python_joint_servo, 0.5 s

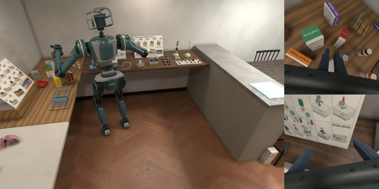R joints -9 56 20 135 -126 82 21, 412 -351 987, 64 8 -76, 13 -99 1, 110. L joints -5 47 27 128 -138 94 25, 412 451 981, 59 17 -79, 29 -96 1, 13. Torso joints 401. Base. Camera -1651 438 1776, 72 -38 -58, -47 -88 1
right.servo_j([-0.162, 0.971, 0.350, 2.363, -2.192, 1.424, 0.358])
right.gripper.move(0.110)
left.servo_j([-0.086, 0.818, 0.464, 2.226, -2.404, 1.641, 0.438])
left.gripper.move(0.013)
torso.move(0.401)
base.move(0.000, 0.000, 0.000)

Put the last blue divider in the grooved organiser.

right.servo_j([-0.162, 0.971, 0.349, 2.363, -2.192, 1.424, 0.358])
left.servo_j([-0.018, 0.841, 0.379, 2.149, -2.406, 1.596, 0.421])
left.gripper.move(0.015)
